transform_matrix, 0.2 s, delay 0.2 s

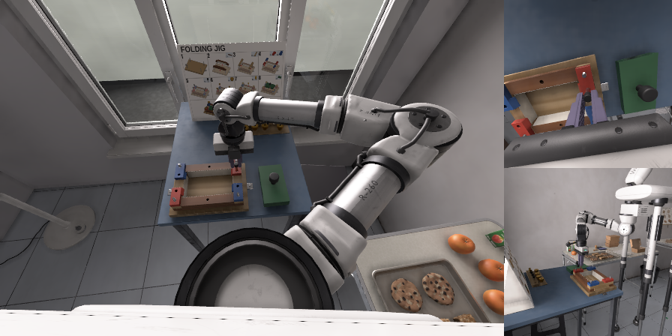R 622 63 105, 0 0 -100, 11 -99 0, 13. Base. Head 1 55. Camera 242 2 620, 58 1 -82, 2 -100 0
matrix: 0.994 0.114 -0.003 0.622 0.114 -0.994 0.003 0.063 -0.002 -0.003 -1.000 0.105; gripper: 0.013
base: 0.000 0.000 0.000
head: 0.022 0.958

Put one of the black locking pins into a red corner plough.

matrix: 0.994 0.114 -0.002 0.622 0.114 -0.994 0.002 0.062 -0.002 -0.002 -1.000 0.099; gripper: 0.000
